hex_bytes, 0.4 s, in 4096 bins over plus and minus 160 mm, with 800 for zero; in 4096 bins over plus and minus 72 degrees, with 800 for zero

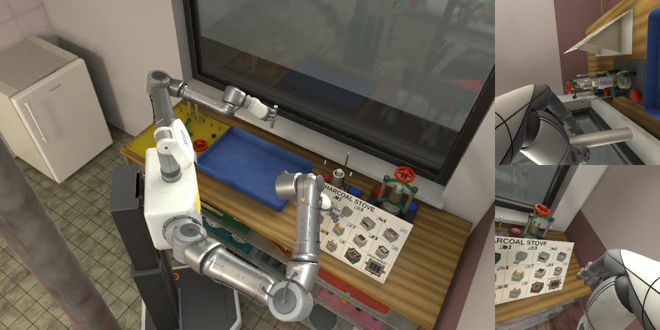R 227 1153 812, 0 100 0, 99 0 15, 104, tips 9 -10 133, 25 112 135, 6 113 135, -11 113 131. L 116 1268 1475, 68 56 46, -58 3 82, 2, tips 17 -38 133, 19 -63 136, 7 -48 68, -11 -47 60. Base. Camera 2407, -1 74 67, 100 1 0

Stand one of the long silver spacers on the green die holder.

83F7E67ED7FB7F88000008008008008008008008008008008008008008028468038068007F8FFF800800800800800800800800800800800800A0D65A76C
